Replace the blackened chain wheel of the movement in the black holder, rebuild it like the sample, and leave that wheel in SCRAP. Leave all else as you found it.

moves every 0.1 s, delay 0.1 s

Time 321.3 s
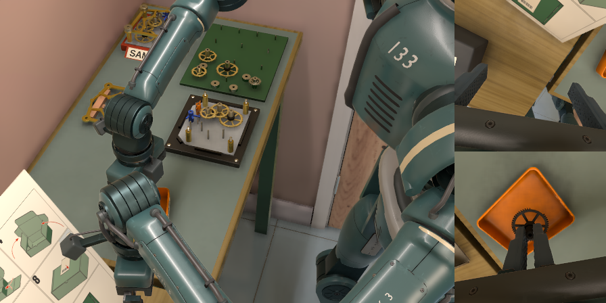C547 R463720424500600500548500588010e502641485 L472702368500600500504500600110e520659311

R500517499
R500519499
R500514500e501505496
R500508500
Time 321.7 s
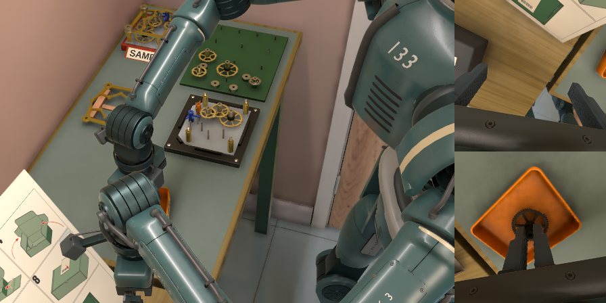C547 R463727424500600500548500588010e502645483 L472702368500600500504500600110e520659311

R500504500500500500510
R500502500500500500508
hold
hold
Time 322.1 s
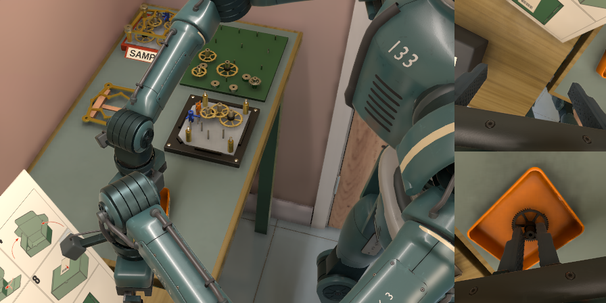C547 R463728424500600500548500588018e503645482 L472702368500600500504500600110e520659311

R500498500
R500491500
R500483501
R502478507
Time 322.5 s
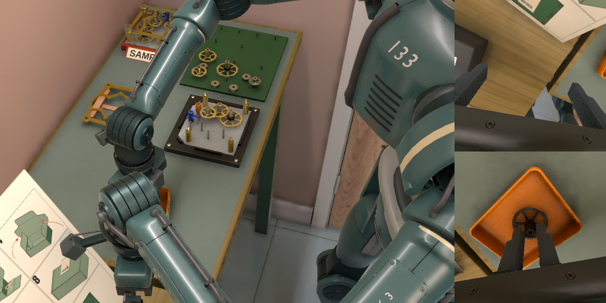C547 R463725424499600500548500588018e502644483 L472702368500600500504500600110e520659311

R506477516
R510479530
R514482541e509482544
R516485547e514483548
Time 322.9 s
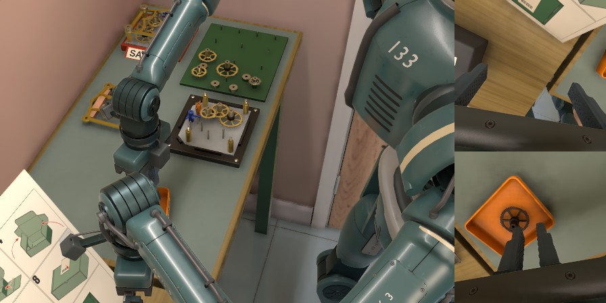C547 R467715436499600500548501588018e504637498 L472702368500600500504500600110e520659311

R518489548e518488547
R518492549e522491546
R517494549e525491544
R517495549e526492539
